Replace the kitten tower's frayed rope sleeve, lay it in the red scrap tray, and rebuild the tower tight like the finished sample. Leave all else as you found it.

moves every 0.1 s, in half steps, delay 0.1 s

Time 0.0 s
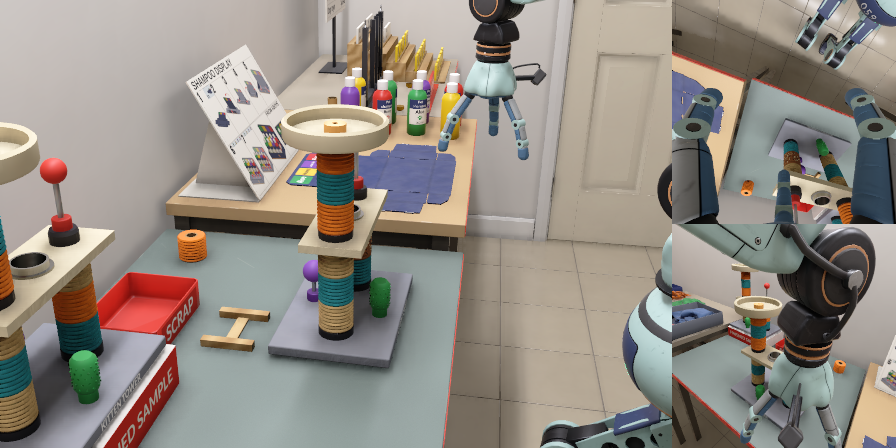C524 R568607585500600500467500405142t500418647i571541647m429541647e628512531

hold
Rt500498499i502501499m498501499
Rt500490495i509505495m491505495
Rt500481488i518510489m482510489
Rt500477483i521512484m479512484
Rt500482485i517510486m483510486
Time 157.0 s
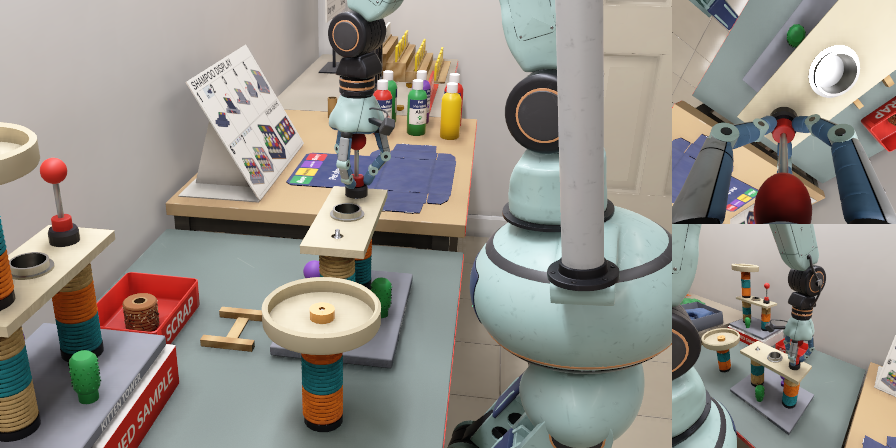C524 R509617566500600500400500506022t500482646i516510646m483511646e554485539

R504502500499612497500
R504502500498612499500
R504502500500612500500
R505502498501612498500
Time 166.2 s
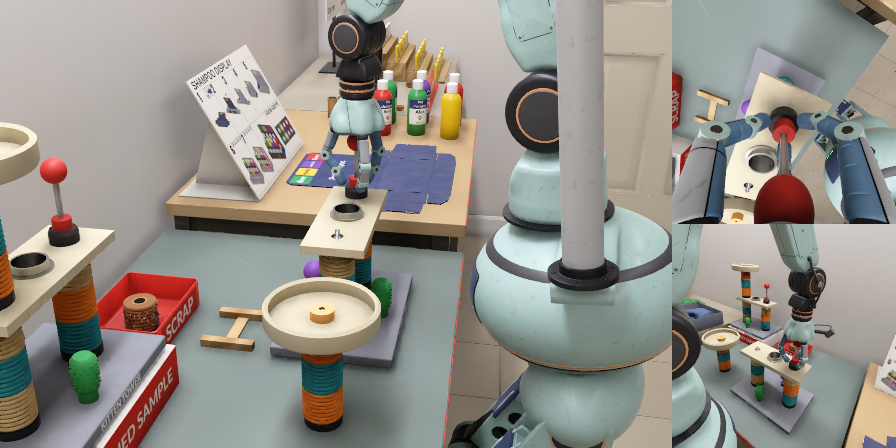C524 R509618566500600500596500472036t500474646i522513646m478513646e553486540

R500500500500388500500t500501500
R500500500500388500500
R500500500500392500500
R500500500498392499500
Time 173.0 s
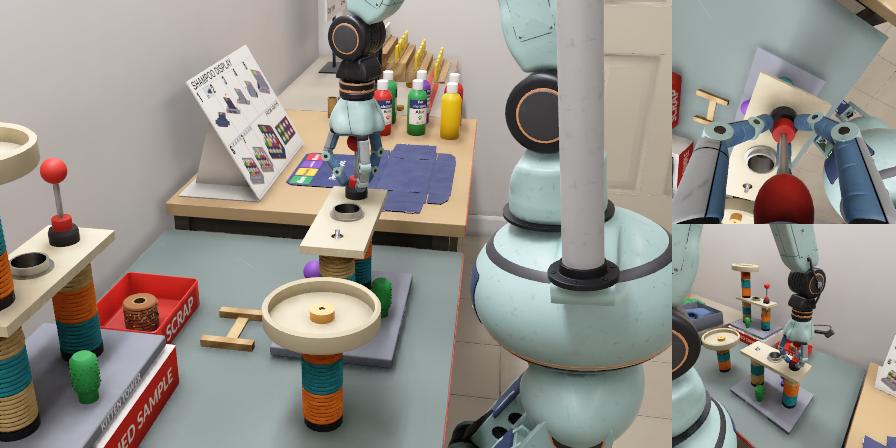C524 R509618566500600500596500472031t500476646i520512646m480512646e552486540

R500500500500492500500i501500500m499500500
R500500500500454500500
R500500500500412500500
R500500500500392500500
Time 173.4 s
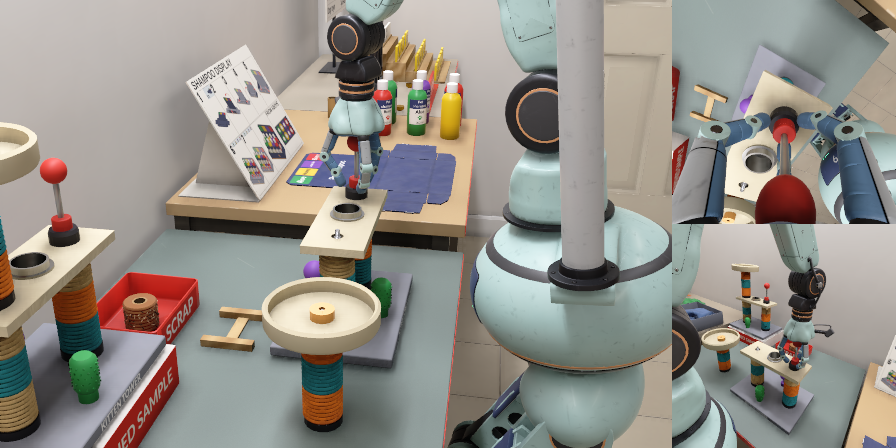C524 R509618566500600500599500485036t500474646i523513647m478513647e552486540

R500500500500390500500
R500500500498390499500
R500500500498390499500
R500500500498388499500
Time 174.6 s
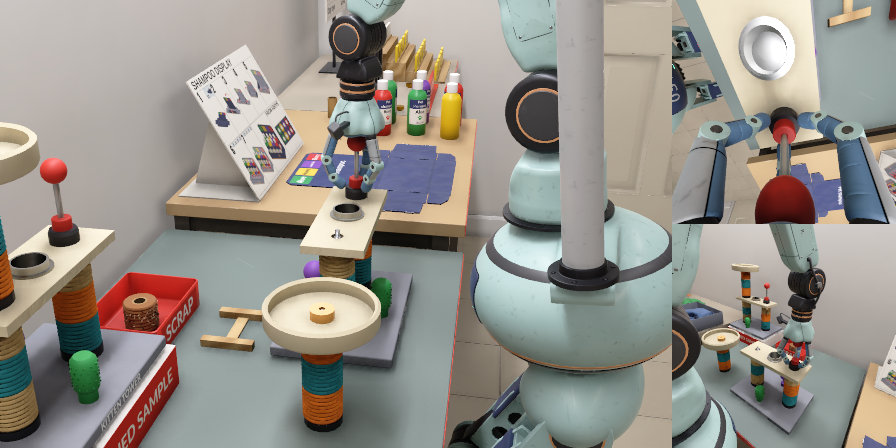C524 R509618566500600500433499574036t500474646i523513647m477513647e553486540

R500500500500390500500
R500500500500390500500
R500500500500388500500
R500500500500390500500
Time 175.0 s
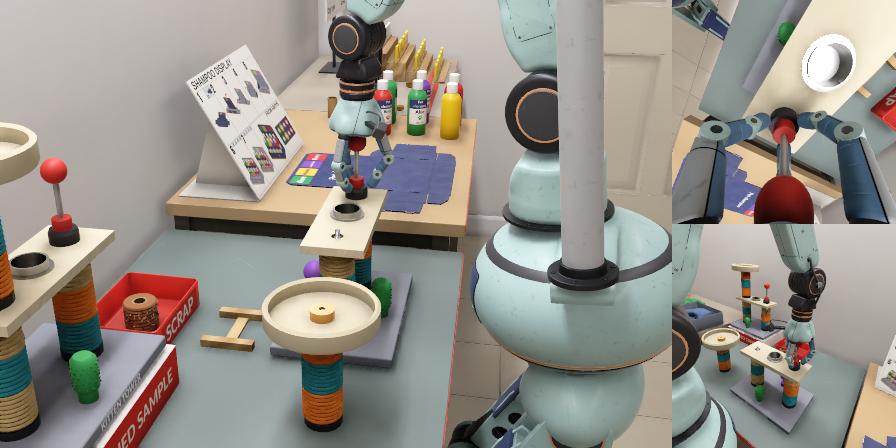C524 R509618566500600500400500501036t500474646i523513647m477513647e552486540

R500500500500392500500
R500500500500392500500
R500500500500390500500
R500500500500390500500
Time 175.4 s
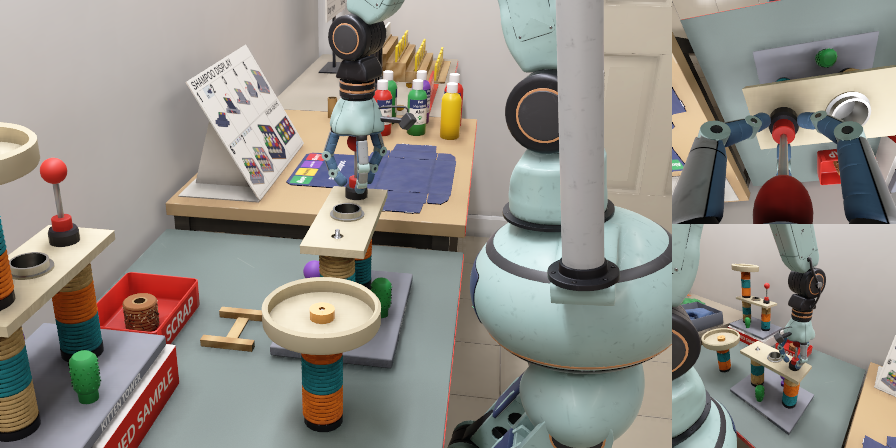C524 R509618566500600500432500427036t500474646i523513647m477513647e552486540

R500500500500388500500
R500500500500392500500
R500500500500392500500
R500500500500390500500
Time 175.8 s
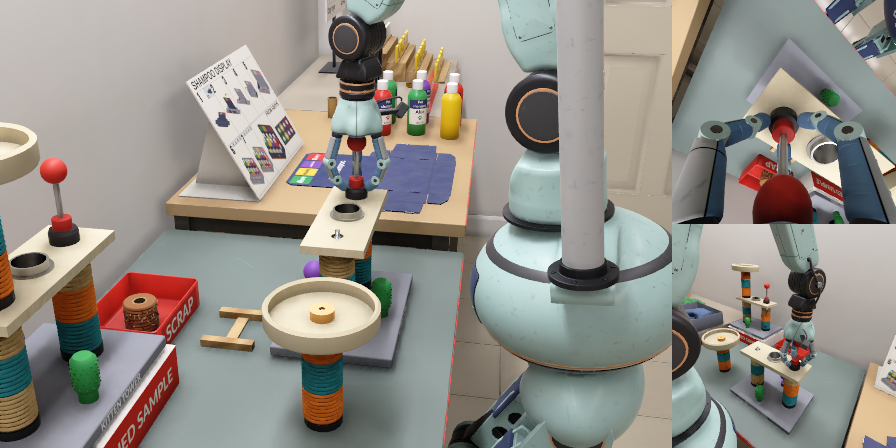C524 R509618566500600500507500400036t500474646i523513647m477513647e553486540

R500500500500396500500
R500500500500436500500
R500500500500476500500
hold
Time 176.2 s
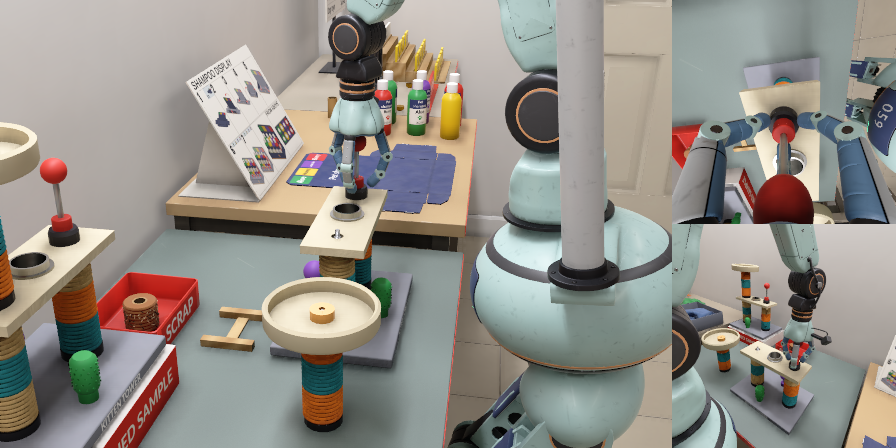C524 R509618566500600500568500427036t500474646i523513647m477513647e552486540

Rt500505500i495497500m505497500
Rt500511500i489494500m510494500
Rt500511501
Rt500501499i497498498m503498498
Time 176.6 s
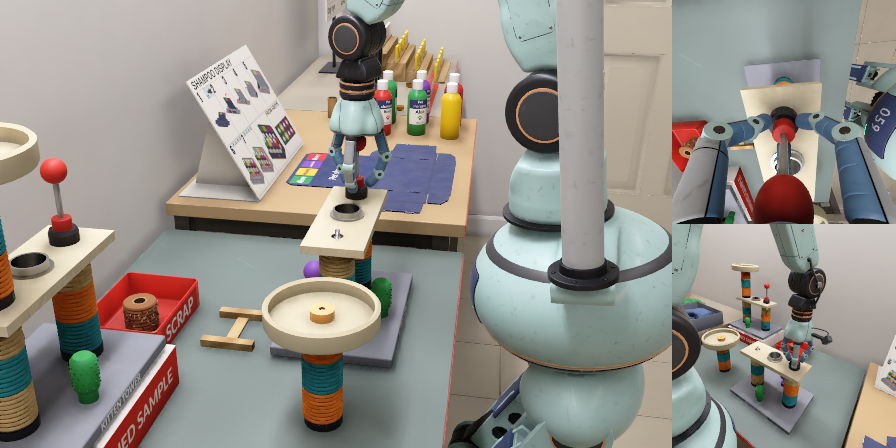C524 R509618566500600500570500428028t500478646i519511647m481511647e552486540

Rt500502497i494496495m506497495
Rt500503496i494496495m506497495
R500502500500508500500
R500500500500546500500
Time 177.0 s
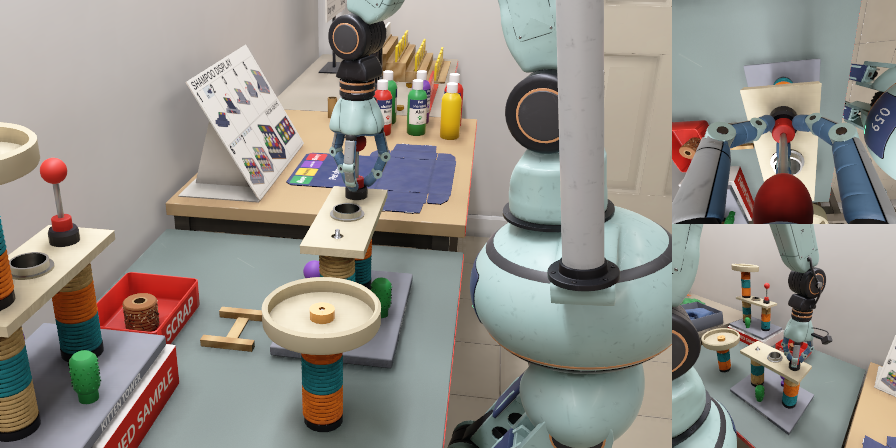C524 R509618566500600500570500428024t500480646i517510646m483509646e553486540

R499500502500586500500
R499500502500606500500
R500502500500612500500
R500502500501612498500
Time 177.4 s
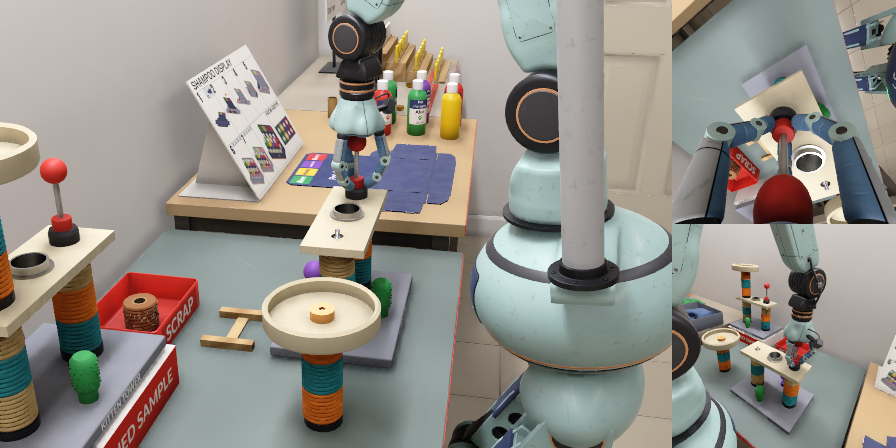C524 R509618566500600500524500403024t500480645i518508646m483511646e552486540

R500500500501610498500
R500500500502612501500
R500502500502610501500
R500502500500612500500
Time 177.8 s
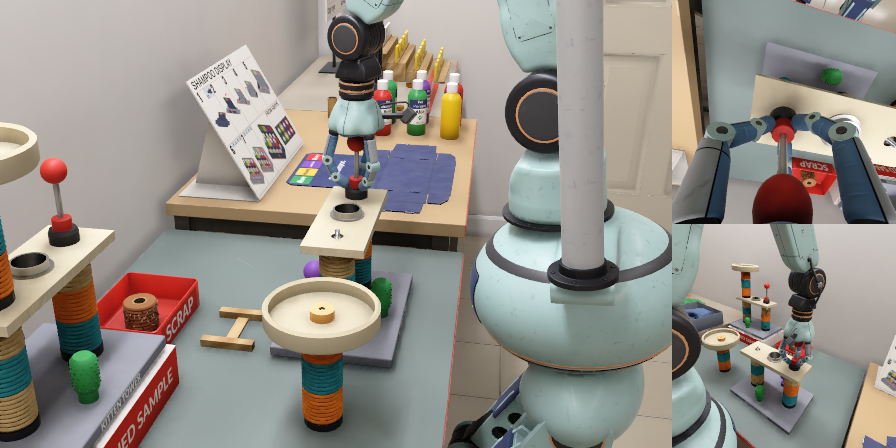C524 R509618566500600500445500416023t500480645i518508646m483511645e552486540

R501502503500612500500
R502502501500610500500
R502502501500608500500
R502502501500612500500
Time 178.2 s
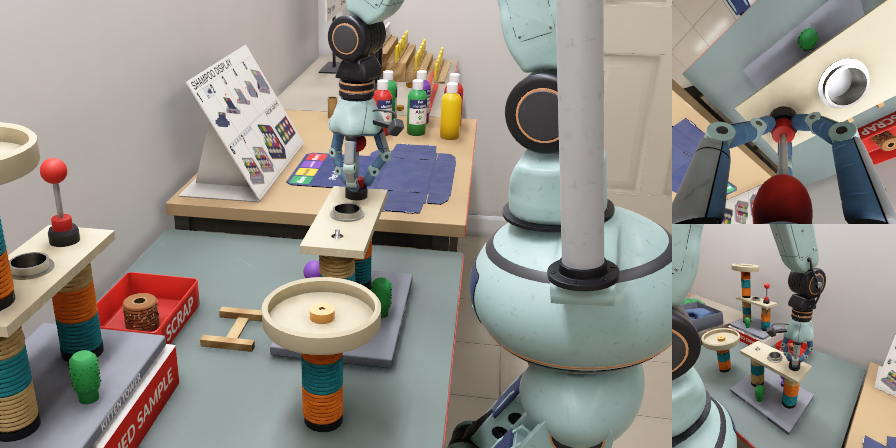C524 R509618566500600500401500484023t500480645i518508645m483511645e552486540

R502502501501612498500
R502502501501612498500
R503502499500610500500
R503502499500612500500
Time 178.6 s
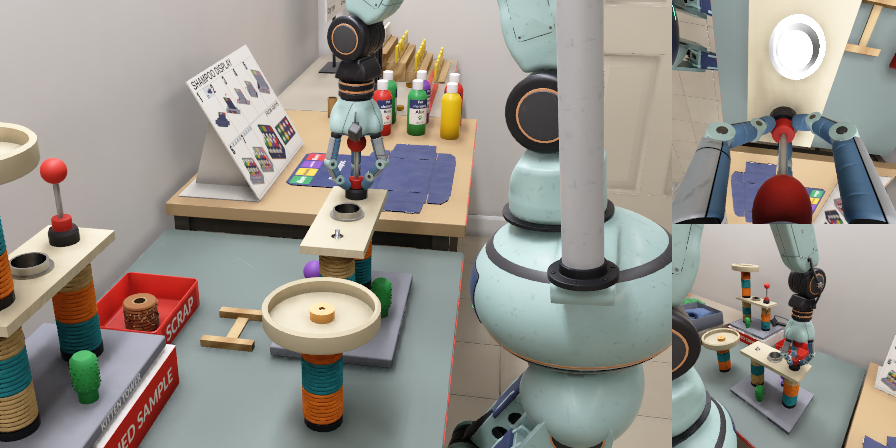C524 R509618567500600501421500561023t500480645i518508645m483511645e552486540

R501502498500610500500
R501502498500610500500
R501502498500612500500
R501502498500610500500
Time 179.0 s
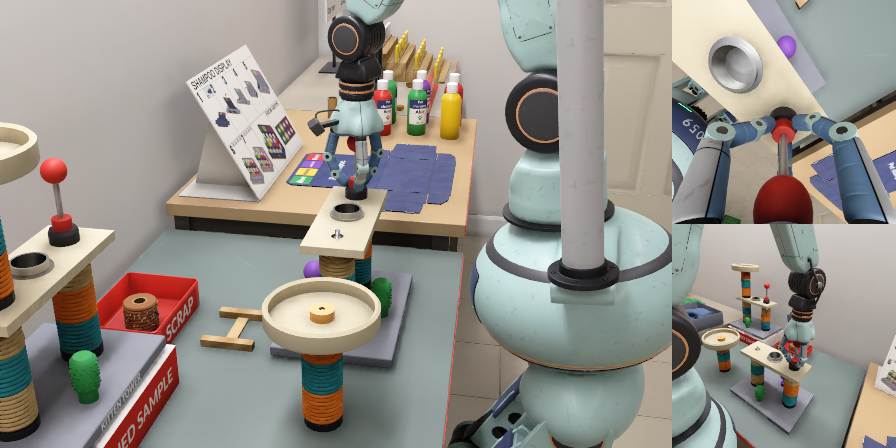C524 R509618567500600501492499600023t500481645i518509646m483511645e552486540

R501502498500612500500
R501502498500610500500
R501502498500610500500
R501502498500612500500
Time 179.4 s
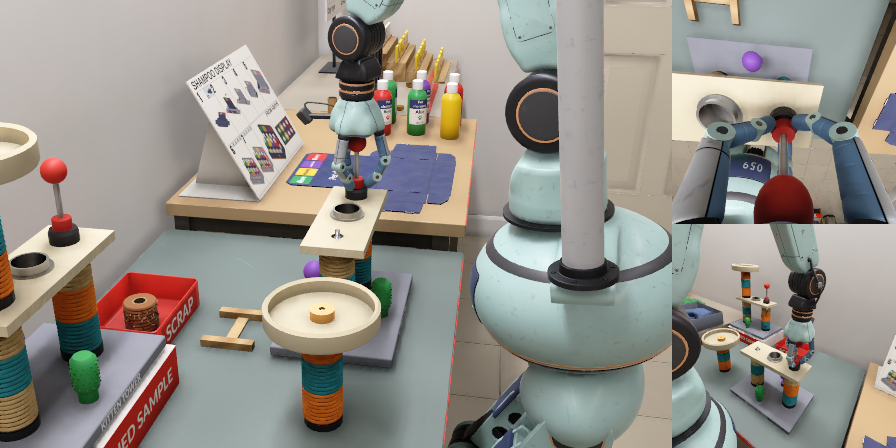C524 R509619567500600501567499574023t500481645i518508646m483511645e552486540

R499502497500612500500
R499502497500610500500t500501500i496500499m503497499
R498502499500602500500t500496501i501502500m498500500
R498502499500566500500t500494502i504504501m494502501
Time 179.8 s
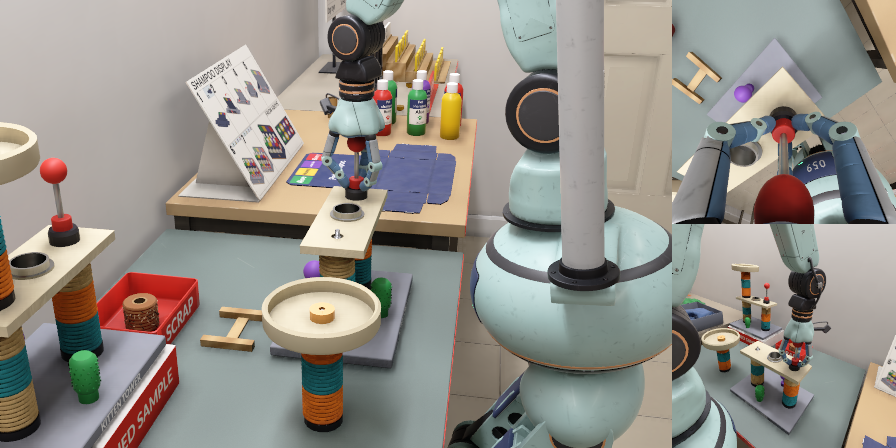C524 R509619566501600500600499501023t500481645i518508646m484511645e552486540

Rt500494501i505505501
Rt500496501i505505501m495502501
Ri503503501
R500500500500492500500t500494500i505504500m494503500
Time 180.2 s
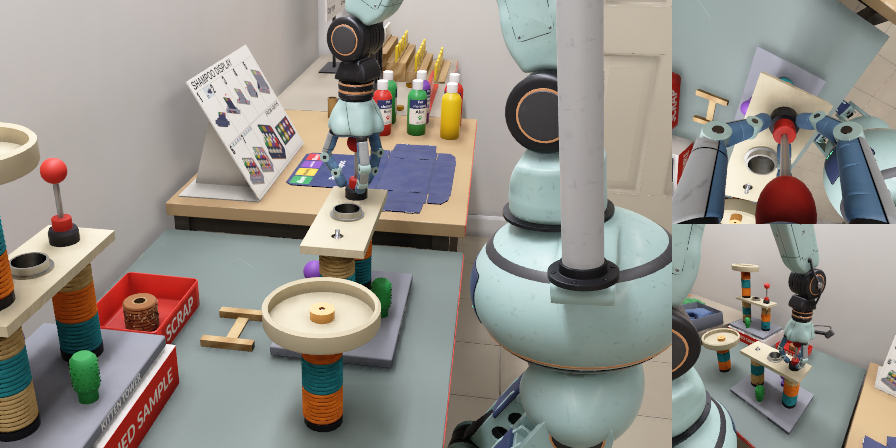C524 R509619566501600500596499473035t500474646i522513646m478513646e552486540

R500500500500458500500t500493500i506503500m494504500
R500500500500418500500
R500500500499400502500i503501500
R500500500499396502500
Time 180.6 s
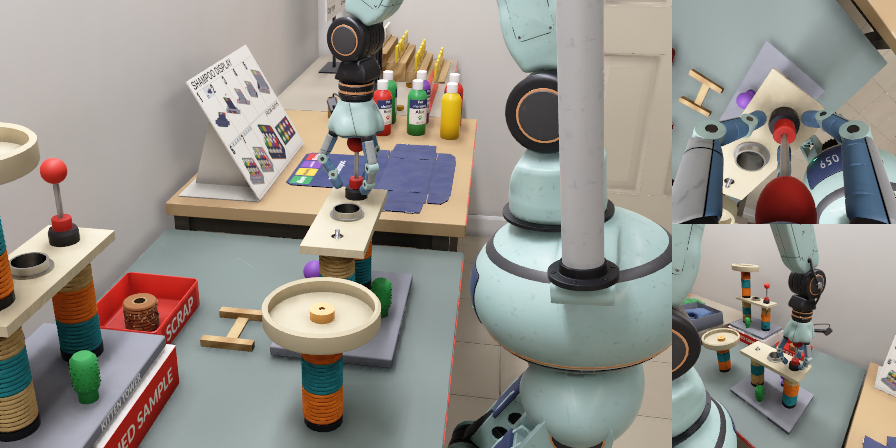C524 R509619566501600500600499504048t500468647i528516647m473516646e552486540

R502500501500394500500m499500500
R500500500500396500500
R500502500500398500500
R500502500500396500500
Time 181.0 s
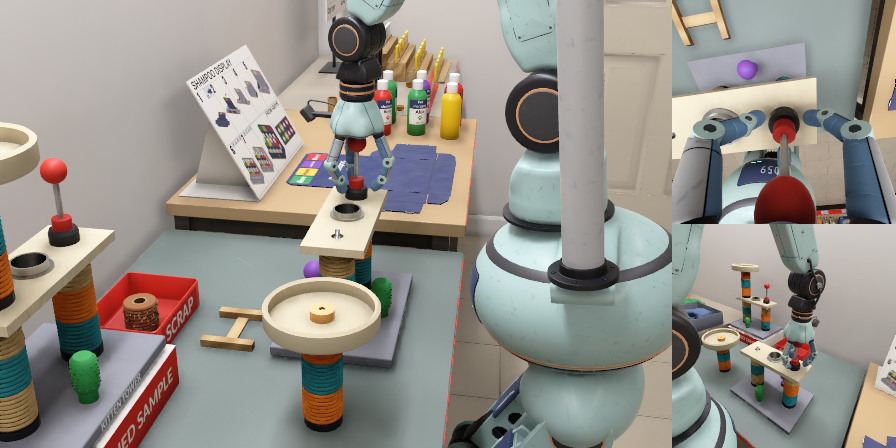C524 R509619566500600500569500573050t500467647i529516647m472517646e552486540

R500500500498396499500
R500500500498394499500
R500502500500396500500
R500502500500396500500
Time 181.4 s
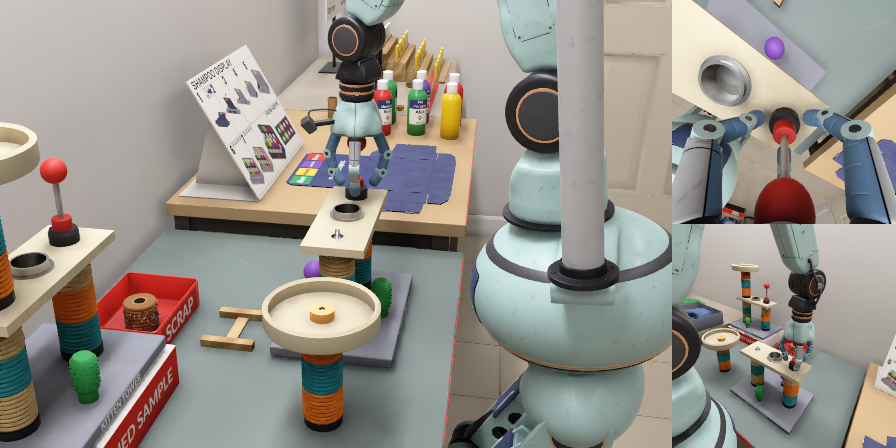C524 R509619566500600500498500600050t500467647i529516647m471517646e552486540

R500500500500396500500
R500500500500396500500
R500500500500394500500
R500500500500396500500
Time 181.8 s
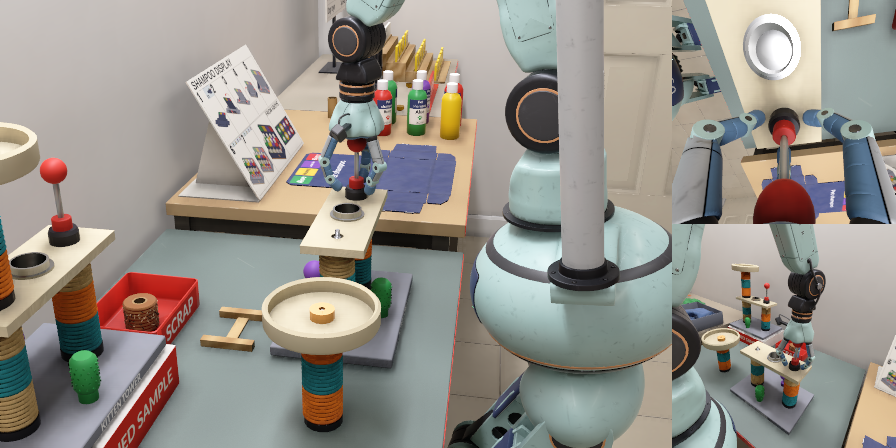C524 R509619566500600500428500569050t500467647i529516647m471517646e552486540

R500502500498396499500
R500502500498394499500
R500500500500396500500
R500500500500394500500
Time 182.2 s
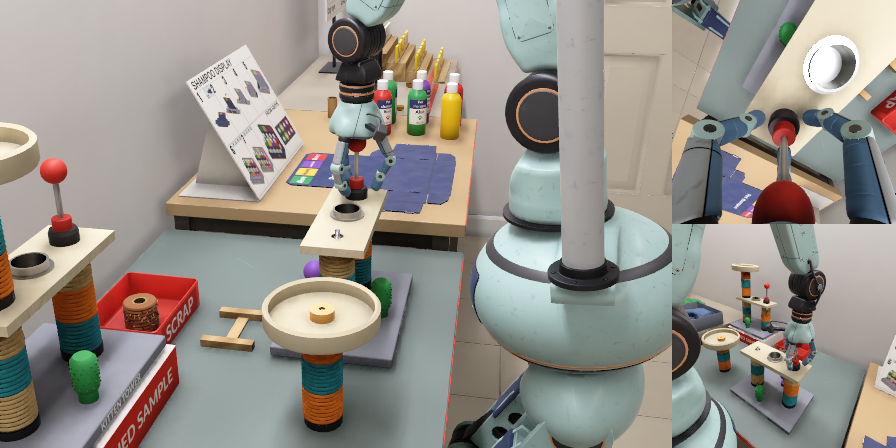C524 R509619566500600500400500499050t500467647i529516647m471517646e551486540

R500502500500396500500
R499502502500398500500
R500502500500394500500
R500502500500396500500
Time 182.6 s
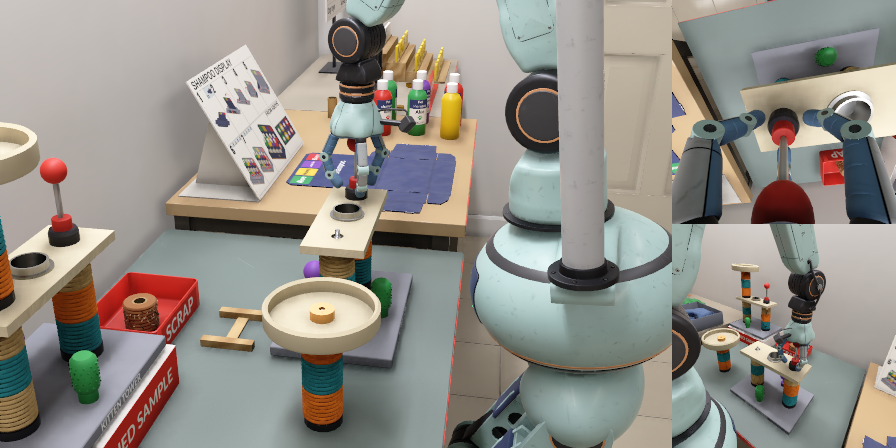C524 R509619566500600500429500429050t500467647i529516647m471517646e551486540

R500502500500396500500
R500502500500396500500
R500502500500396500500
R500502500500404500500
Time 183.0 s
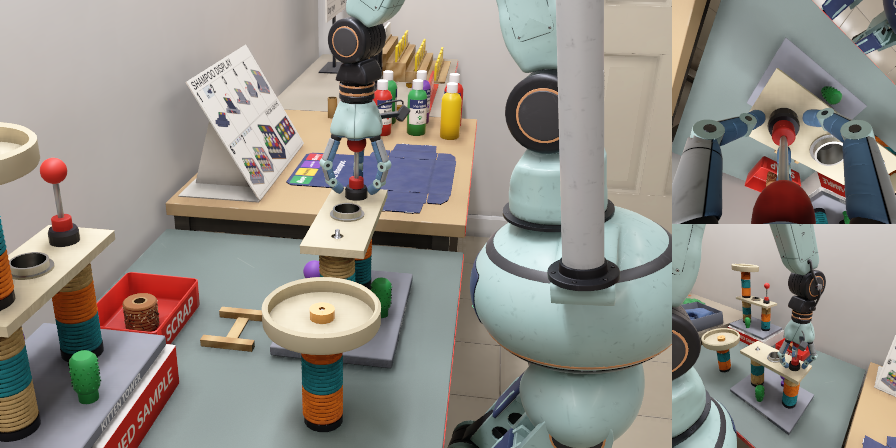C524 R509620566500600500500500400050t500467647i529516647m471517646e551486540

R500508500500438500500
R500514500500478500500
R500514500
Rt500512500i490494500m510494500
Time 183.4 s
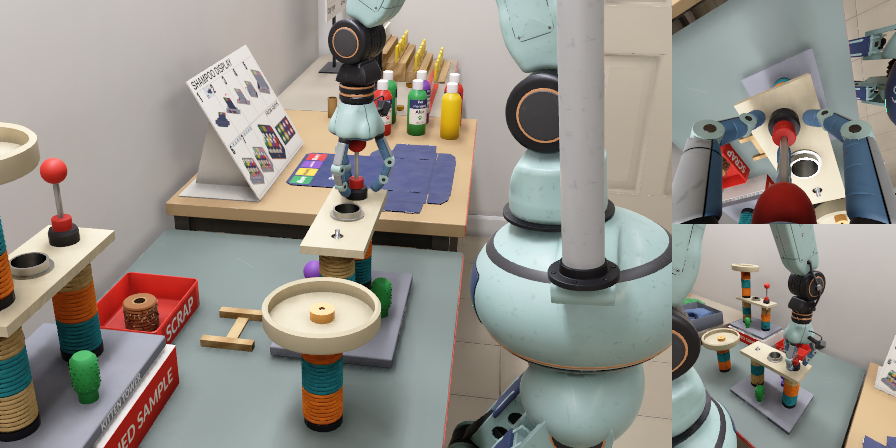C524 R509620566500600500545501411050t500467647i529516647m471517646e551487541

hold
Rt500512500i489494500m510494500
Rt500501500i498499500m504497500
Rt500505498i495497497m504498498
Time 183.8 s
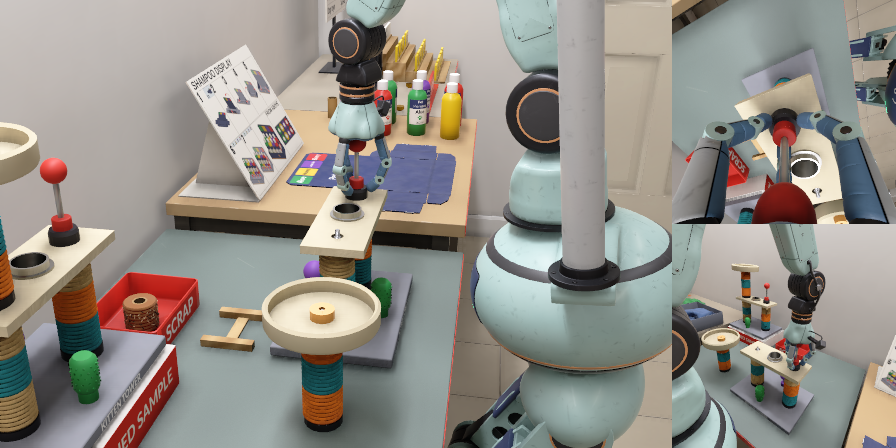C524 R509620567499600501545501411033t500476647i522512647m479512647e551487541

Rt500511495i487492493m512493494
Rt500517492i479488489m519489489
Rt500518492i479488489m520488489
R501514498499526497500
R501514498498568499500m519489490
R501514498498598499500
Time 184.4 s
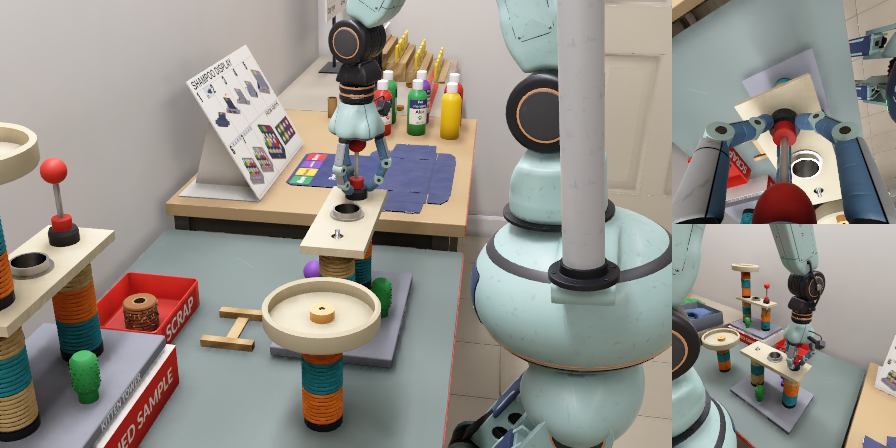C524 R509620567500600501539501408029t500478646i521511646m480512646e551487541

R501514498498608499500
R501514498500610500500
R501514498500610500500
R501514498498610499500
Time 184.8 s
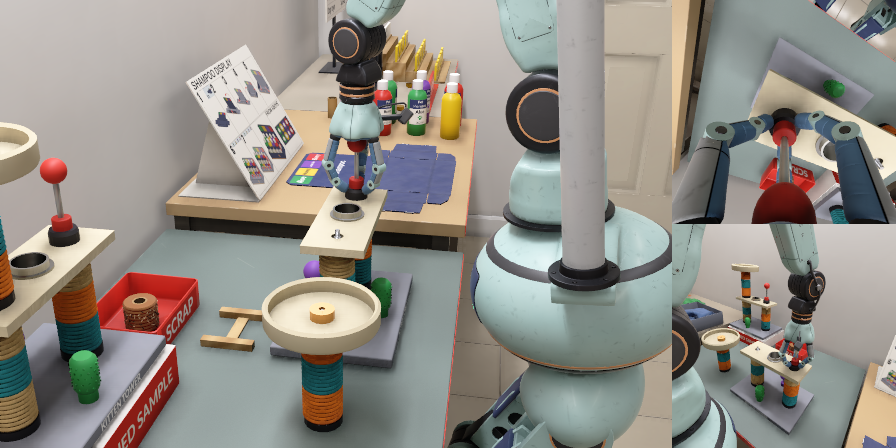C524 R509620567500600501467501406029t500478646i521511646m481512646e551487540

R501514498498612499500
R501514498500612500500
R501514498500610500500
R501514498500610500500
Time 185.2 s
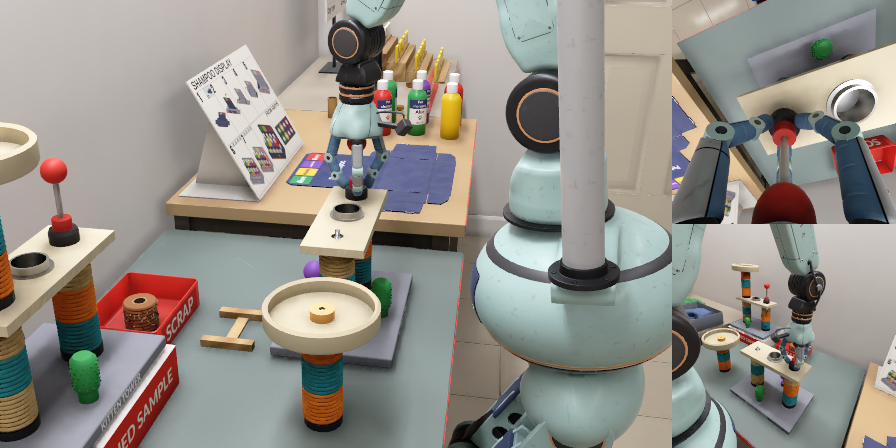C524 R509620567500600501409500458029t500478646i521511646m481512646e551487541

R501514498500612500500
R501514498500610500500
R500514500500610500500
R498514499500610500500
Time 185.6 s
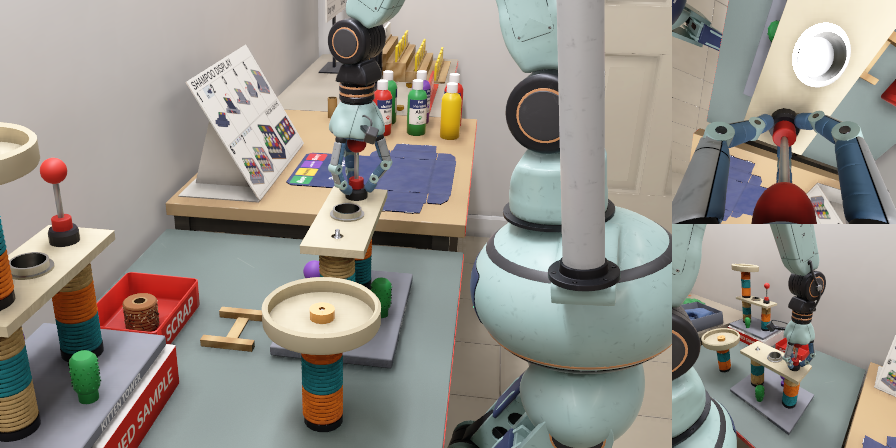C524 R509620567500600500407500536029t500478646i521511646m481512646e551487541

R498514499502612501500
R500514500502610501500
R500514500500610500500
R500514500501610498500
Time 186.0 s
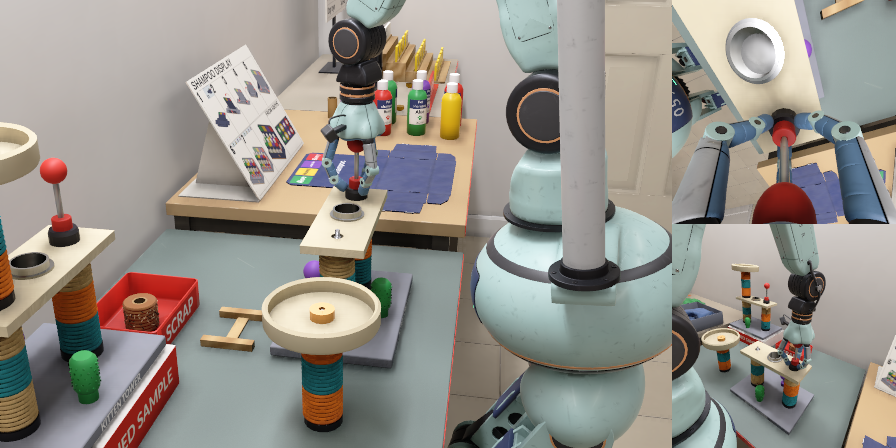C524 R509620566500600500461500592029t500478646i521510646m481512646e551487541

R500514500501612498500
R500514500502610501500
R500514500503610499500
R500516500501586498500
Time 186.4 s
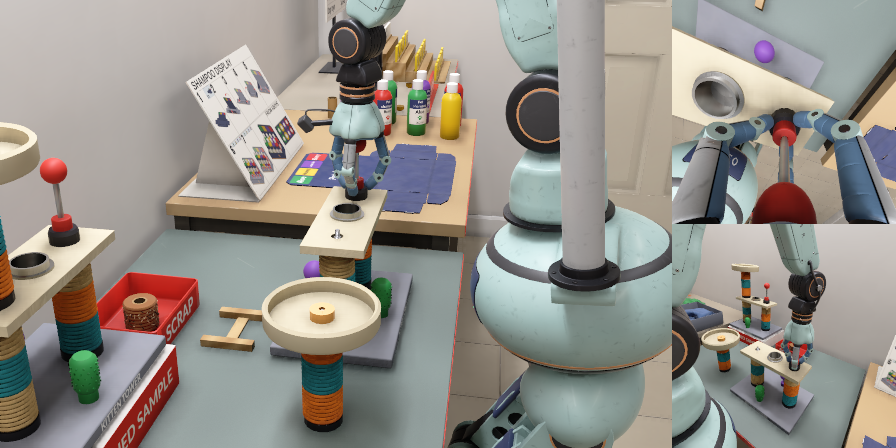C524 R509620566500600500539500592029t500478646i522507646m483514646e551487541

R500516500501546498500
Rt500514494i480497492m513484492
R502516501t500510496i485501496m507487496
Rt500505498i491504498m501490498
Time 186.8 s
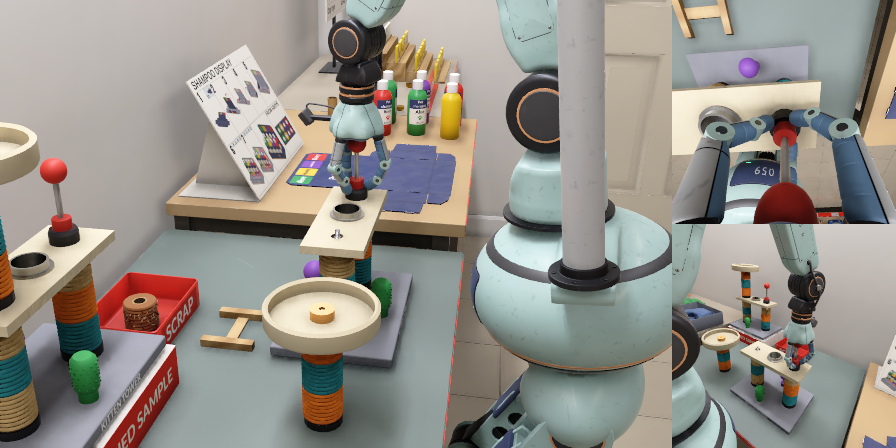C524 R509620566500600500570500571028t500478646i522503645m486517645e551487541

Rt500503499i496501499m501496499
Rt500501500i500499500m501500500
Rt500499500i501501500m499501500
Rt500497500i503502500m497501500
Rt500490500i508508501m489502501
Rt500485500i512512501m484504501
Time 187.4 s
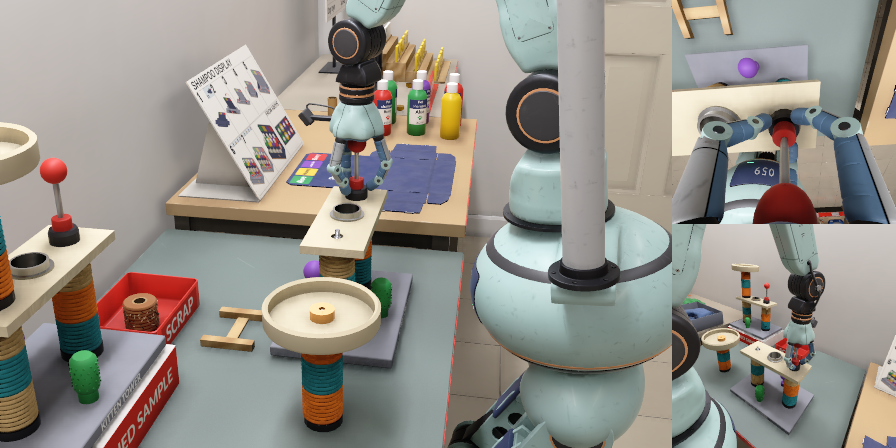C524 R509620566500600501571500571035t500475646i525504645m483519645e551487541

Rt500488500i507512501m487501501
Rt500495500m492499501
Ri499505500m497497500
Rm499498500
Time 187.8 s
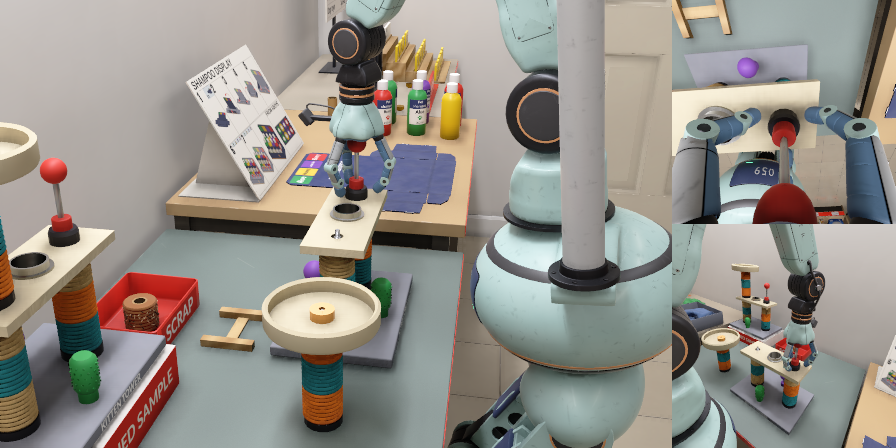C524 R509620567500600501571499571058t500462646i533516646m469520646e551487541

R500500500498514499500
R500476500498538499500
R500446500500562500500
R501418498500580500500
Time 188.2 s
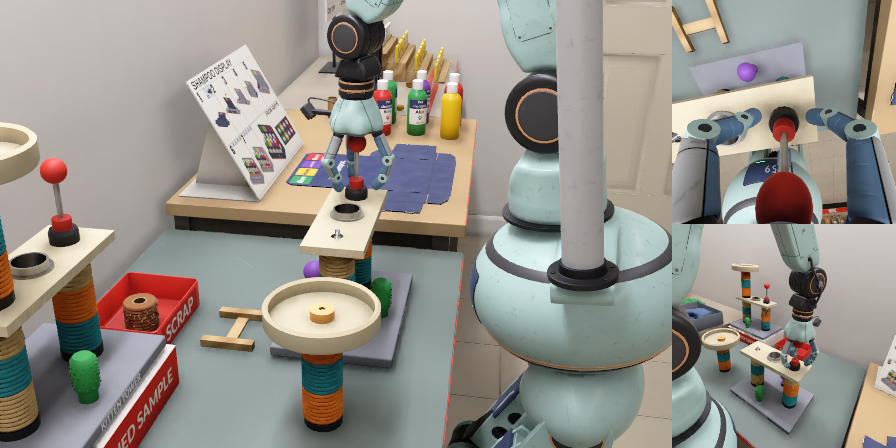C524 R509616567500600500583500556058t500463647i532518646m468519646e553486540

R501408498500588500500
R500408500500590500500
R500418500501580498500
R498436499501562498500
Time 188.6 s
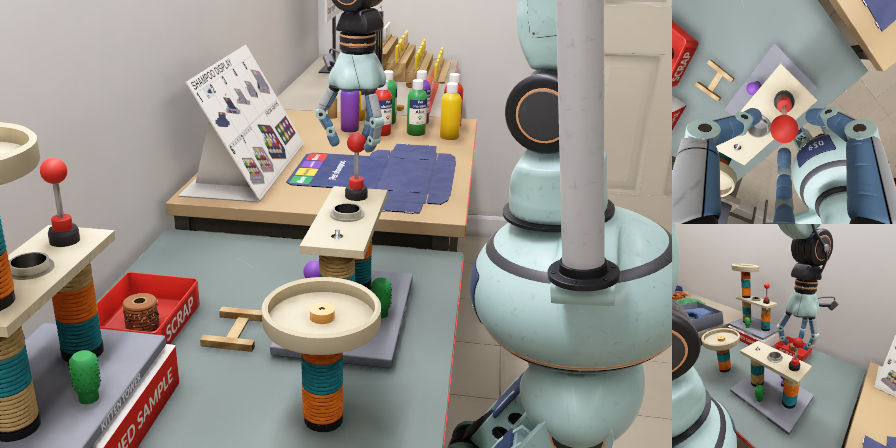C524 R509597566499600500600501496058t500463647i532518646m468519646e566482532

R498458499500540500500
R500484500498518499500
R499498502
hold
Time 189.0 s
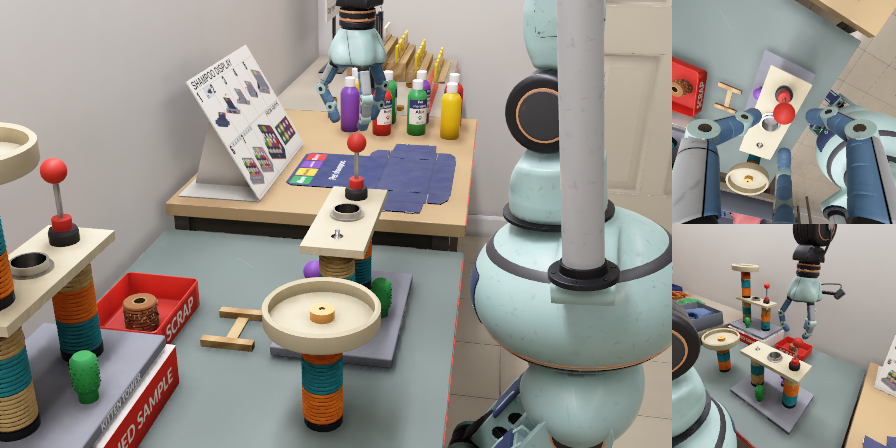C524 R509590566500600500596500471058t500463647i532518646m468519646e572481529

hold
R496486485500472500500t500488500i511506500m489506500
R489472471500444500500t500476500i521512500m479512500
R485480460500424500500t500466500i530518500m470517500
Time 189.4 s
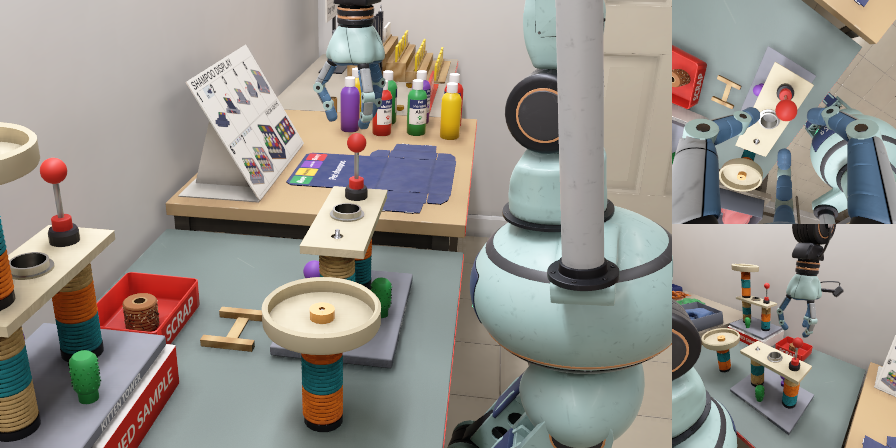C524 R508588564500600500599500485068t500457647i536521646m464521647e572481528

R484496453500408500500t500465499i534520498m466519498
R482504452500402500500t500462490i535520490m465520490
R480506452498402499500t500472488i525514488m475514488
R481508450498402499500t500483490
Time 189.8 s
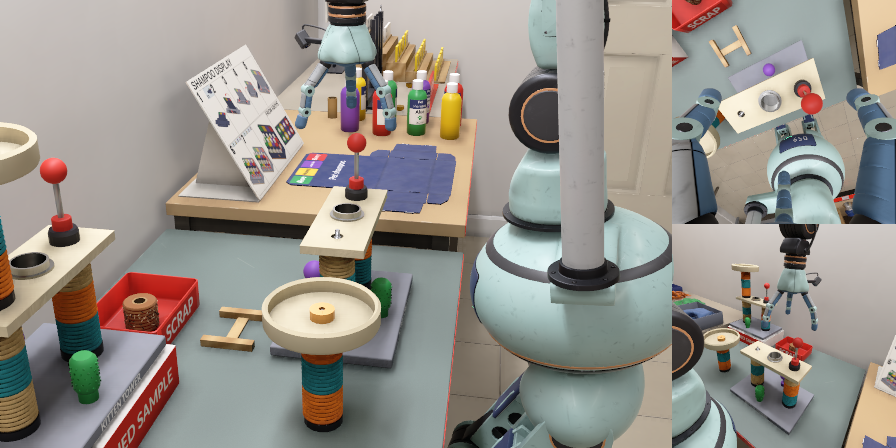C524 R504586554500600501586499551142t500412643i576544643m424544643e575481528

R483508451497402501500
R483508451497402501500i503502498m497502498
R483510451498400499500
R483510451500402500500
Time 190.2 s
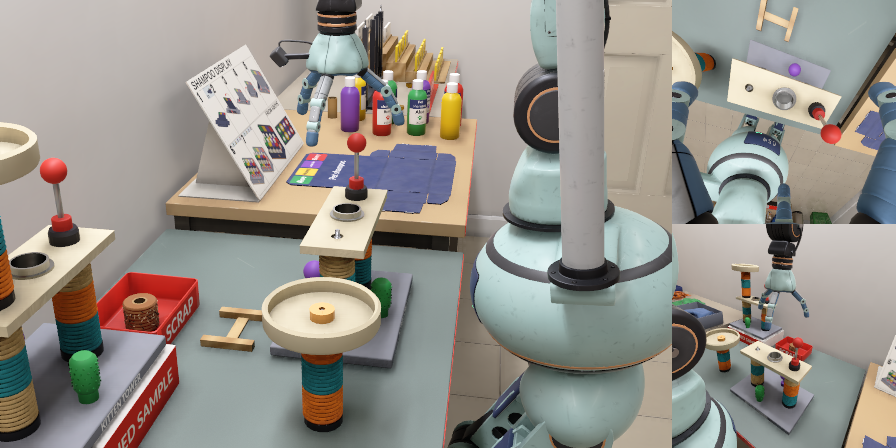C524 R501588544500600501529499596142t500401635i586549635m415549636e573481529

R483512451497402501500
R485512450497402501500
R487514450498400499500
R489518451500402500500
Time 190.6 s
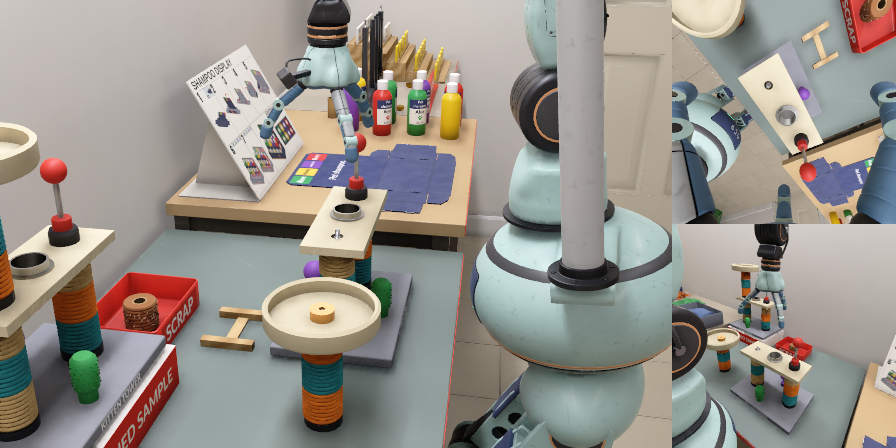C524 R497591533500600501457499590142t500401635i586550635m414550635e570481530

R488520453498402499500
R491520452498402499500
R494520451498402499500
R495520452497402501500
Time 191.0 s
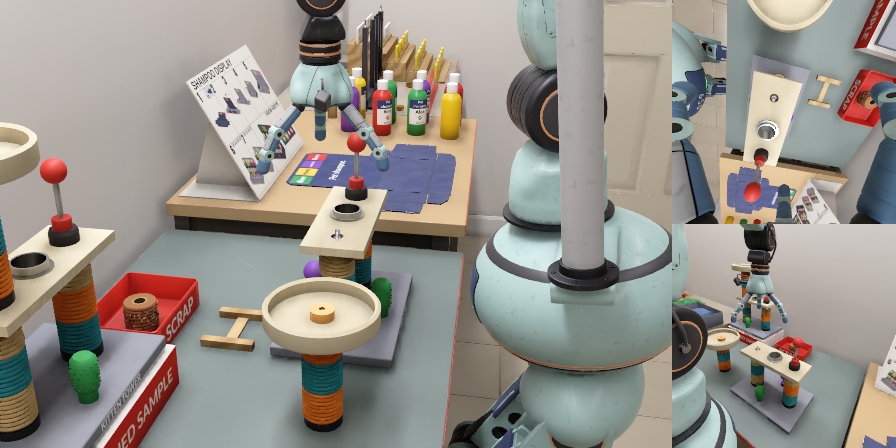C524 R495595522500600501407500537142t500401635i586550635m414550635e565482530

R495520452498400499500
R495520452498402499500
R496520450498402499500
R498522451500400500500
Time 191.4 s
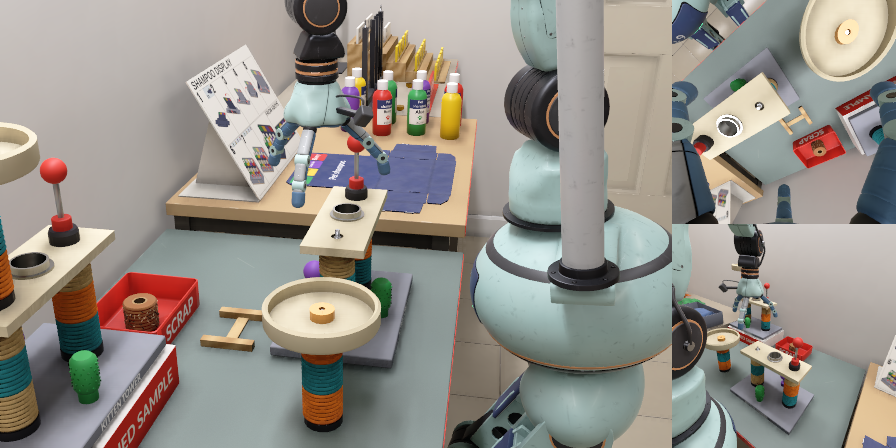C524 R494599512500600501406501465142t500401635i586550635m414550635e560483528

R498520451499402502500
R498520451498402499500
R498520451498402499500
R499520449498400499500
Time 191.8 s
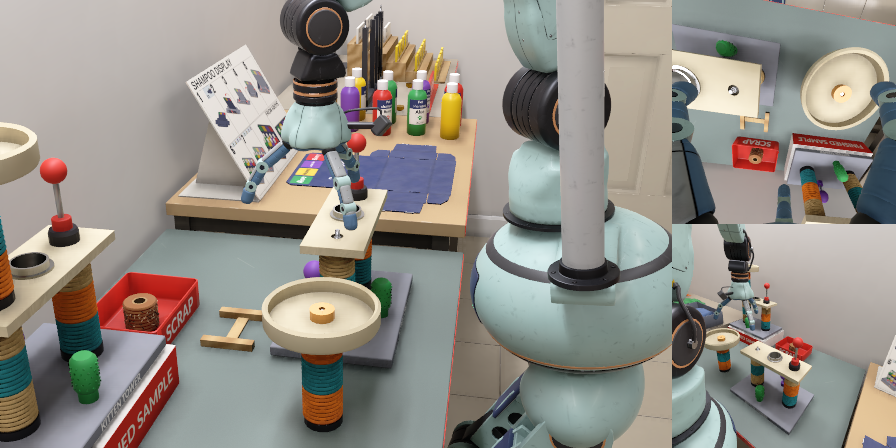C524 R494604501500600501456501410142t500401635i586550635m414550635e555484526

R503520451498402499500
R503520451498400499500
R504520451500402500500
R504520451500402500500
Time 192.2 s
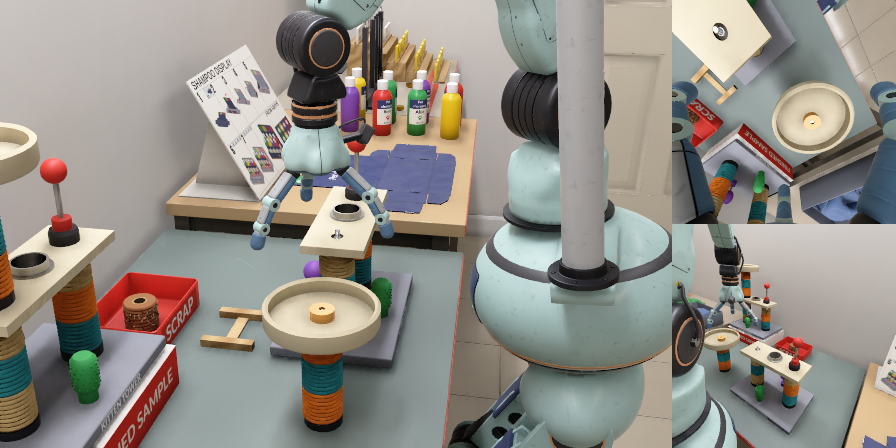C524 R494608490500600501528500404142t500401635i586550635m414550635e549486521

R504520451498402499500
R504522451498404499500
R504526451498404499500
R505532460498418499500
